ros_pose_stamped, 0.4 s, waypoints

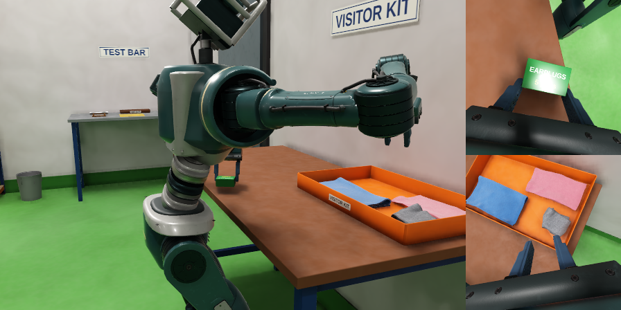R 475 -226 266, 41 30 -86, 59 -81 0, 36. L 197 352 47, -16 -34 -93, -90 44 0, 69. Base. Camera -248 -1028 434, 32 93 -20, 95 -32 -1
right_pose: {position: {x: 0.4745, y: -0.2265, z: 0.2658}, orientation: {x: -0.918, y: -0.300, z: -0.248, w: 0.081}}
right_gripper: {position: 0.0360}
left_pose: {position: {x: 0.1966, y: 0.3522, z: 0.0472}, orientation: {x: 0.519, y: -0.833, z: 0.103, w: 0.162}}
left_gripper: {position: 0.0689}
base: {forward: 0.0000, left: 0.0000, turn_left: 0.000}

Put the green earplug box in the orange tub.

right_pose: {position: {x: 0.4744, y: -0.2266, z: 0.2658}, orientation: {x: -0.918, y: -0.300, z: -0.248, w: 0.081}}
left_pose: {position: {x: 0.2319, y: 0.3068, z: 0.1036}, orientation: {x: 0.532, y: -0.825, z: 0.105, w: 0.158}}
left_gripper: {position: 0.0672}
base: {forward: 0.0000, left: 0.0001, turn_left: 0.000}
